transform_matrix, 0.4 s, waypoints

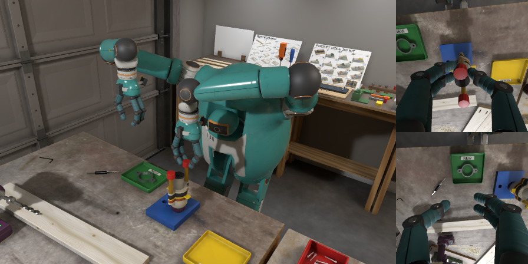R 414 -217 263, 0 -1 -100, -1 100 -1, 41, tips 0 -30 145, 12 29 146, -12 29 146. L 415 31 188, 0 0 -100, 15 99 0, 19, tips 0 18 145, 12 -18 147, -12 -19 146. Base. Camera 1101 511 721, -75 -48 -45, -56 83 4
right matrix: -1.000 -0.008 0.002 0.414 -0.008 1.000 -0.010 -0.217 -0.002 -0.010 -1.000 0.263; gripper: 0.041; thumb: 0.000 -0.030 0.145; index: 0.012 0.029 0.146; middle: -0.012 0.029 0.146
left matrix: -0.988 0.152 -0.002 0.415 0.152 0.988 -0.001 0.031 0.002 -0.002 -1.000 0.188; gripper: 0.019; thumb: 0.000 0.018 0.145; index: 0.012 -0.018 0.147; middle: -0.012 -0.019 0.146
base: 0.000 0.000 0.000

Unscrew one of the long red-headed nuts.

right matrix: -1.000 0.002 0.000 0.414 0.002 1.000 0.001 -0.216 0.000 0.001 -1.000 0.264; gripper: 0.042
left matrix: -0.550 0.835 -0.003 0.418 0.835 0.550 0.000 0.031 0.002 -0.002 -1.000 0.188; gripper: 0.030; thumb: 0.000 0.024 0.145; index: 0.012 -0.023 0.147; middle: -0.012 -0.022 0.146
